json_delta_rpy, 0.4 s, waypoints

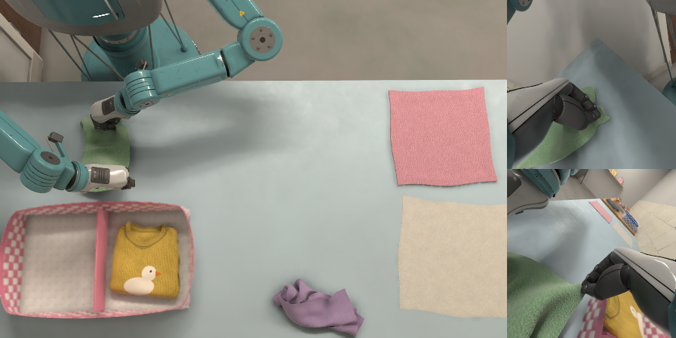R 562 107 856, 0 2 -100, 0 100 2, 0, tips 16 38 125, 20 45 124, 6 49 126. L 386 65 796, 1 -4 -100, -17 98 -4, 0, tips 12 -48 121, 20 -46 122, 2 -56 125. Base. Camera 818 418 2042, -23 0 -97, 1 100 0

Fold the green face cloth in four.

{"right": {"position": {"x": 0.3, "y": 0.1, "z": -0.2}, "thumb": {"thumb_x": 3.3, "thumb_y": 33.1, "thumb_z": -15.6}, "index": {"index_x": -1.2, "index_y": -16.0, "index_z": -8.5}, "middle": {"middle_x": -1.4, "middle_y": -12.5, "middle_z": -6.9}}, "left": {"position": {"x": -1.3, "y": 1.6, "z": 8.2}, "rotation": {"roll": 0.1, "pitch": 0.0, "yaw": -0.5}, "grip": 0.01, "thumb": {"thumb_x": 6.7, "thumb_y": -19.6, "thumb_z": -10.8}, "index": {"index_x": -1.0, "index_y": 11.1, "index_z": -5.9}, "middle": {"middle_x": 2.3, "middle_y": 11.9, "middle_z": -5.1}}, "base": {"forward": 0.1, "left": 0.0, "turn_left": 0.0}}
